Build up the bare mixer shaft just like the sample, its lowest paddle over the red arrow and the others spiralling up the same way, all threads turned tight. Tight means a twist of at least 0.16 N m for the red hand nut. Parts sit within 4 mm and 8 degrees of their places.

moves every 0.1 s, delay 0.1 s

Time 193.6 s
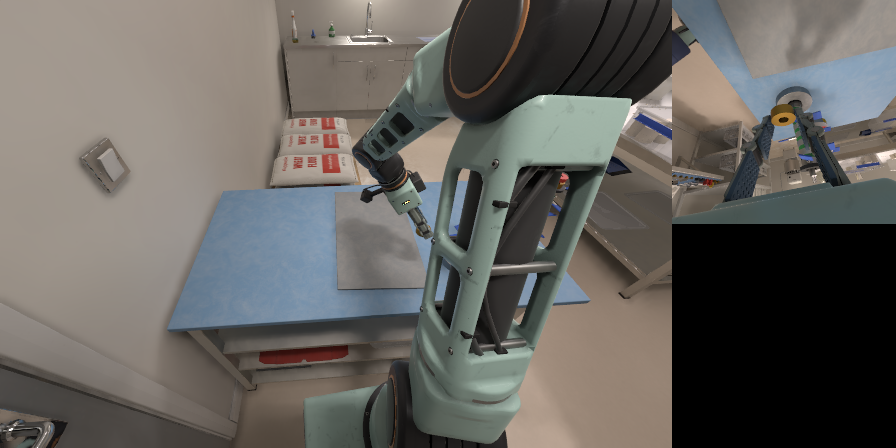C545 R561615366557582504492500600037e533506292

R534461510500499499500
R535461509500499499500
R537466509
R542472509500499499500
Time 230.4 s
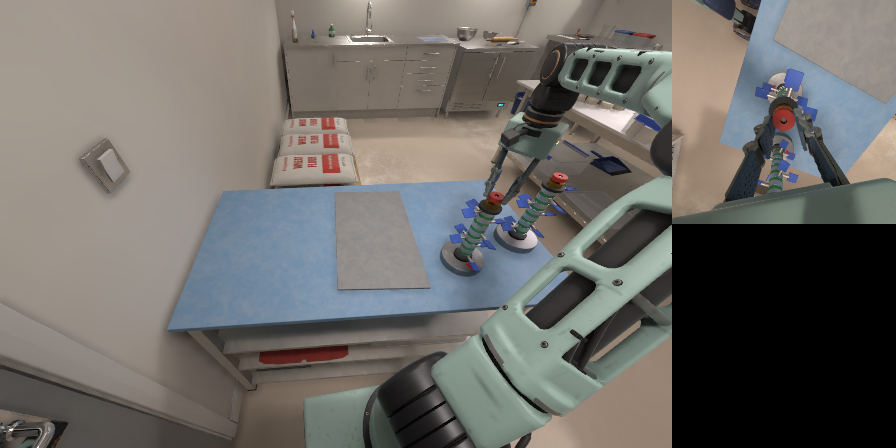C545 R605597375501600500440501580033e581523291

R497501500500558501500e488494506
R497501500500558501500
R497501501500558501500
R497501501500558500500e490496505
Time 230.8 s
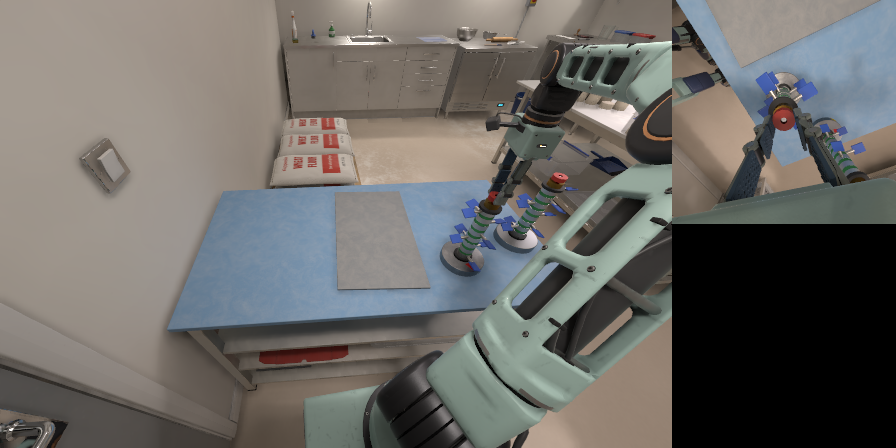C545 R605597375500600499512501599033e576520293

R497501501500558500500
R498501501500557500500
R498501501500555500500
R498501501500552500500e492497503
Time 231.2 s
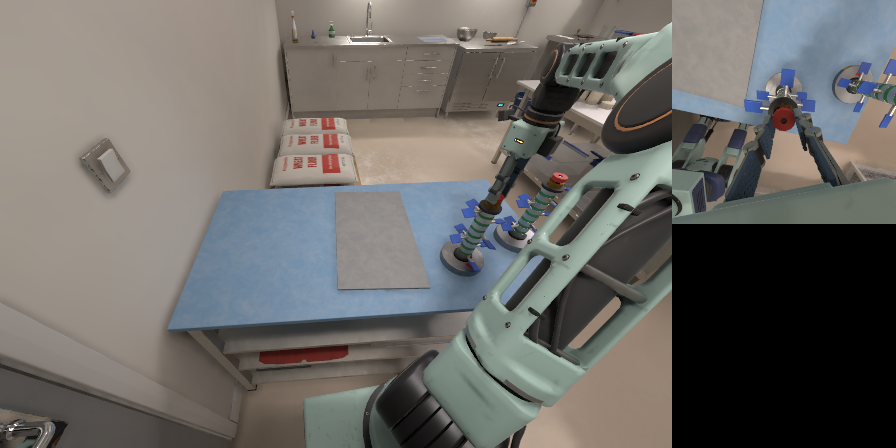C545 R605597375500600499589500545033e572518295

R499501501500539500500
R499500501500524500500
R499500501500511500500
hold
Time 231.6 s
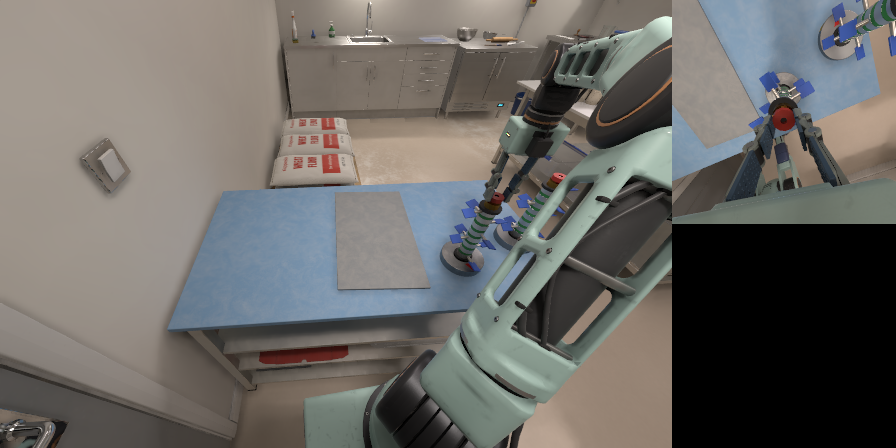C545 R605597375500600499599500486033e569517297

hold
R499500501500500500511
hold
hold
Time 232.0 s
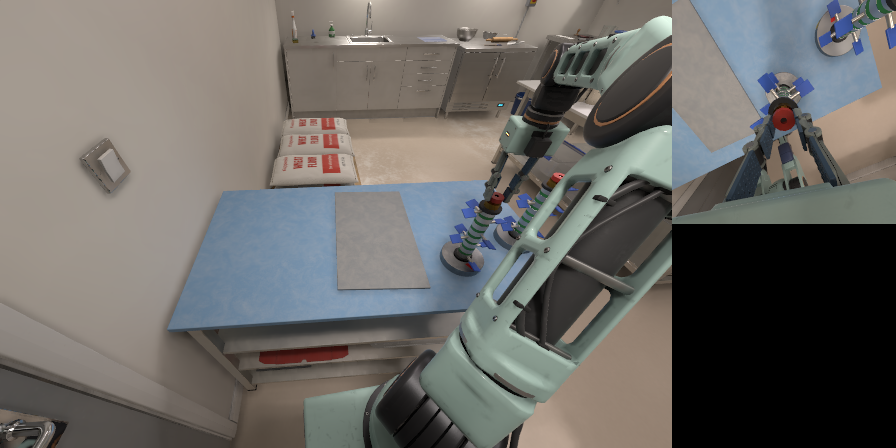C545 R605597375500600499599500483035e569517297

hold
R501501500500499500500
R500501500500492500500
R500500500500482500500
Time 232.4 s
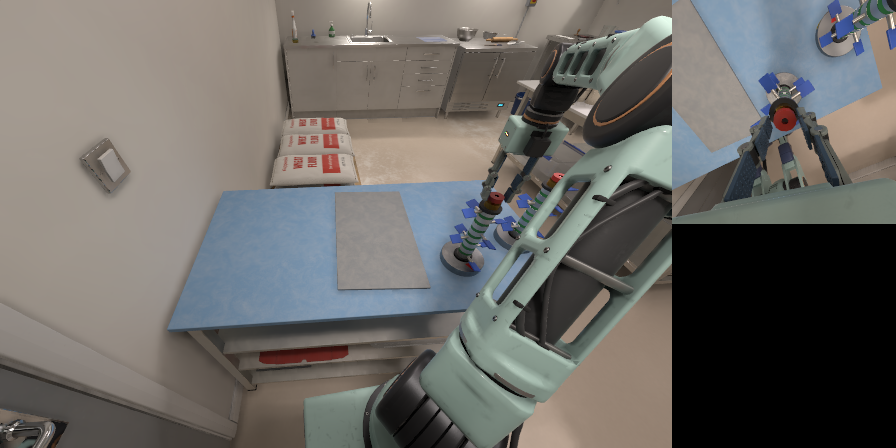C545 R605597376500600499599500484044e569517297

R500500500500467500500
R500500500500454500500e509502494
R499500500500447500500
R500500500500443500500
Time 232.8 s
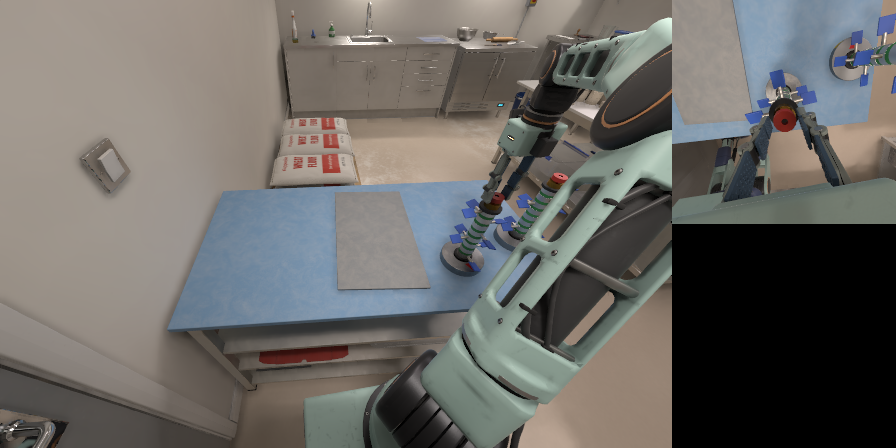C545 R605597376500600499598500521044e571518296

R499500500500442500500e511504494
R499500499500443500500
R500500499500443500500
R499500500500442500500e513506494
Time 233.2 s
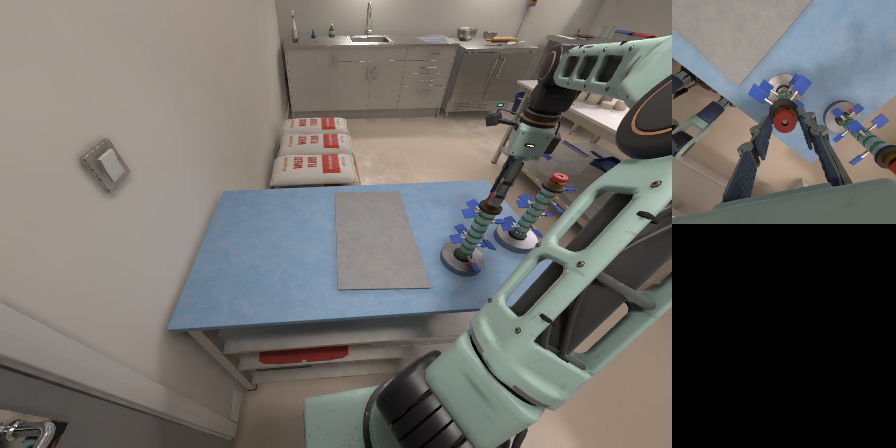C545 R604598375501600500538500593044e575519293

R500500500500442500500
R501500499500442500500
R500500499499442500500e514508495
R500501499499443500500
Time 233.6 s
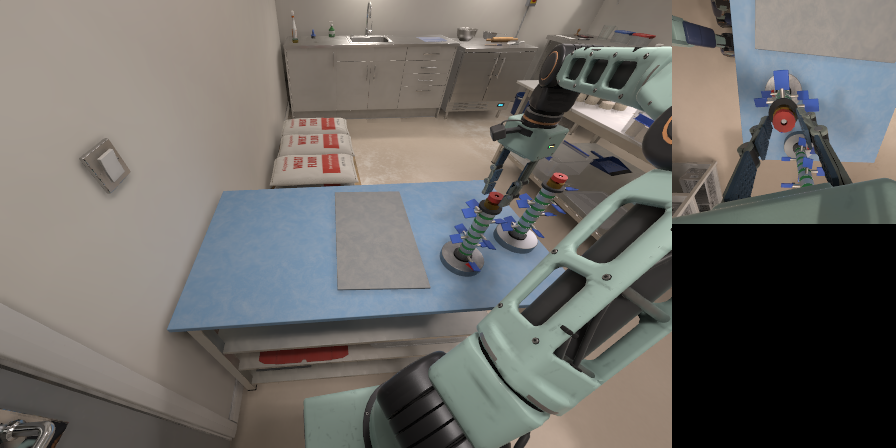C545 R604597375501600501453500588044e580521290

R501501500500443500500
R500500499500443500500e514511496
R500500499499442500500
R501500500500442500500e515513498
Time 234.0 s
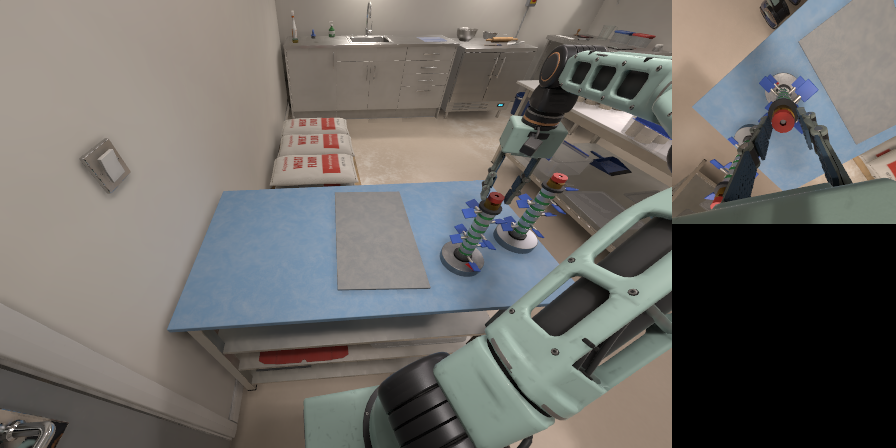C545 R604597375500600500402500520044e587526289

R500500500500443500500
R500500499500442500500e514513499
R501500500500442500500
R501501500500443499500e513514500
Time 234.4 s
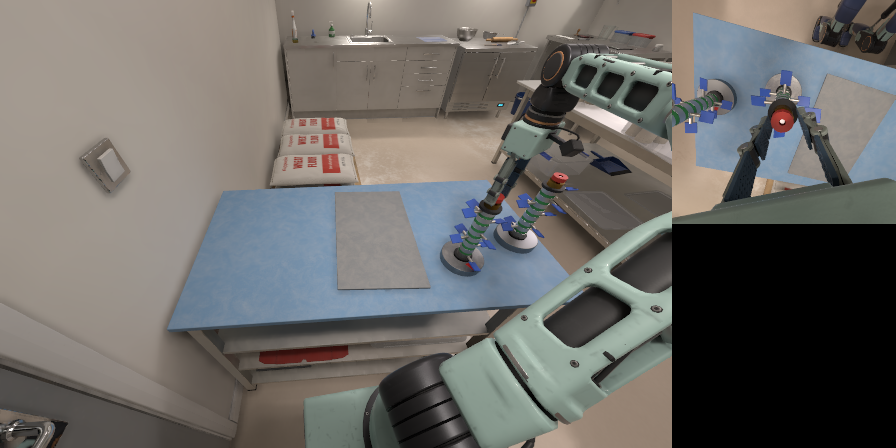C545 R605597375500600500416500445044e593531288

R501500500500443499500
R501500500499443500500
R500500501500445500500e510514503
R500501502500448500500
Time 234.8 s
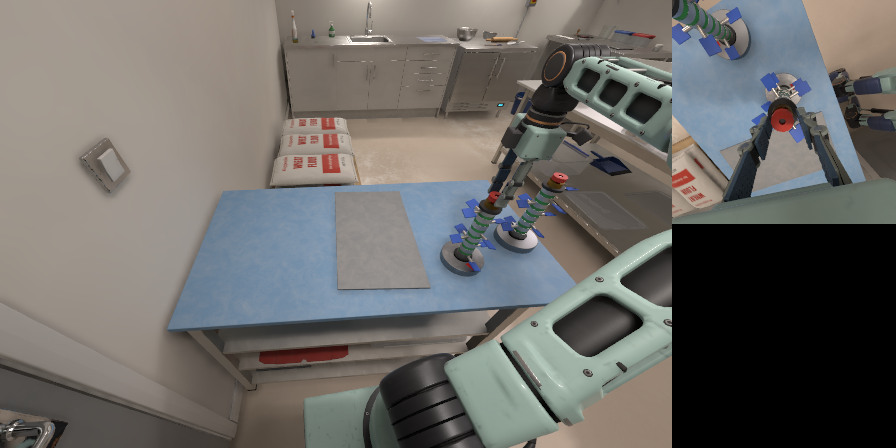C545 R605597374500600500498500400044e598537288

R501501500500461499500
R499500501500475499500
R499499500500488500500
R500500500
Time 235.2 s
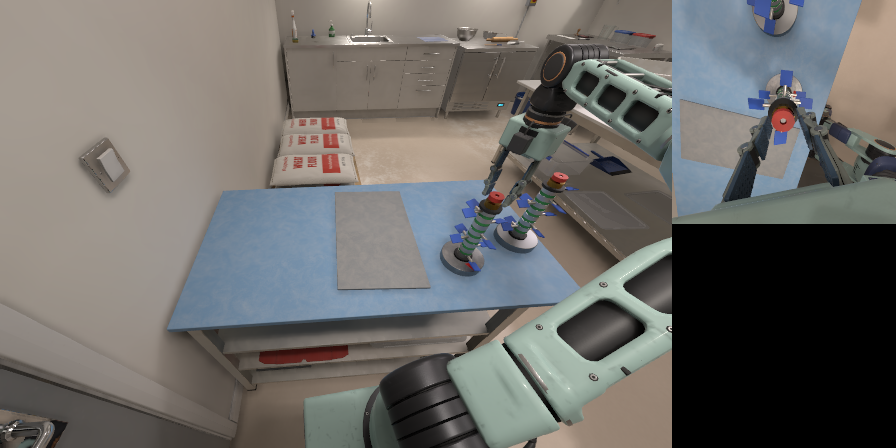C545 R605597375500600500553500415044e600541288

hold
hold
R500500500500500500483
hold
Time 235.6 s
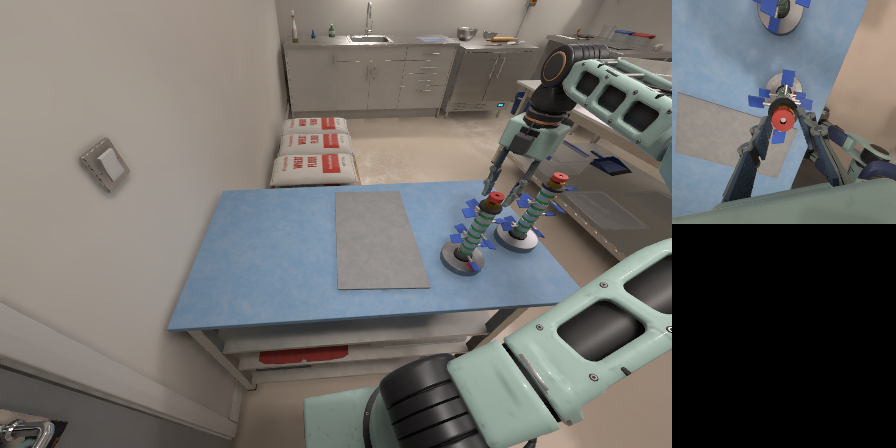C545 R605597375500600500558500418044e601541288

hold
hold
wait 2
R500500499500502500492
R500500499500508500500e501500500
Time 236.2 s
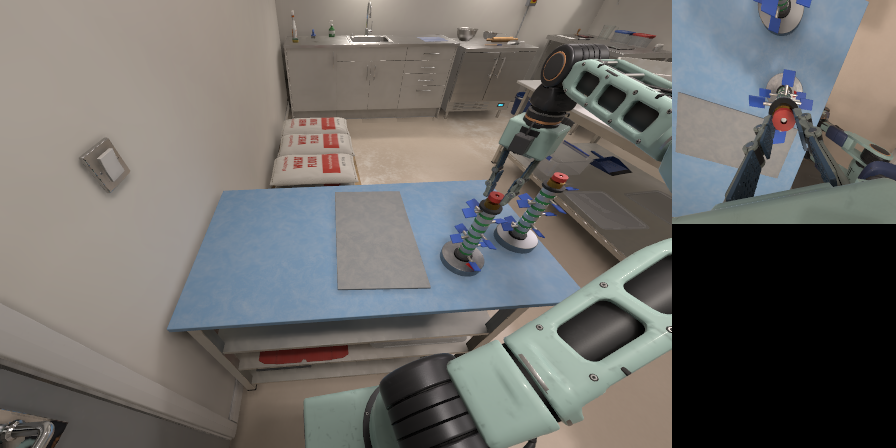C545 R605597375500600500558500419033e601541288

R501500499500518500500
R500500499500533500500
R500500499499547500500e492490500
R500500498499554500500
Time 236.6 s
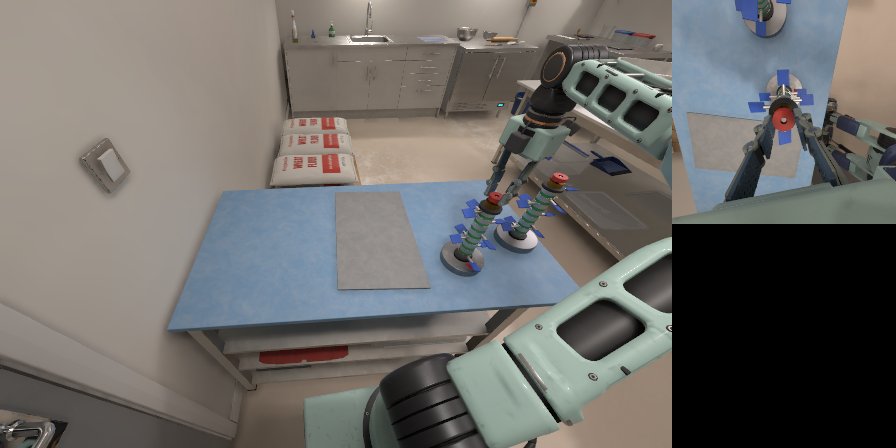C545 R605597375500600500532500405033e600539288

R500500498499558500500
R500500498499559500500e489487500
R499500498499557500500
R499500498499559500500
